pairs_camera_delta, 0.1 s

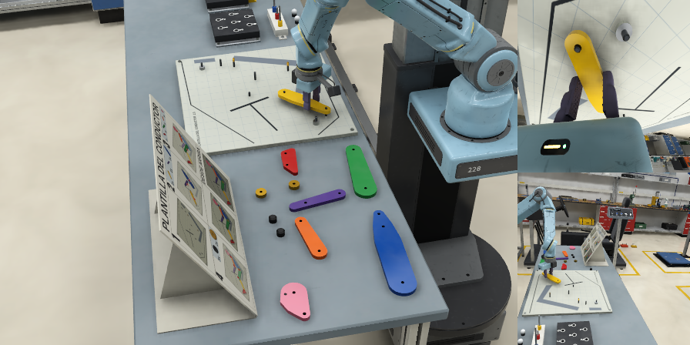R 129 -178 1812, 3 77 64, -60 53 -60, 32. Base. Camera 1061, -5 -77 -64

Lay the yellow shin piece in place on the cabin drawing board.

position x=+0 y=+5 z=+2 rotation rx=-0.2 ry=+0.1 rz=-0.1 grip=-32
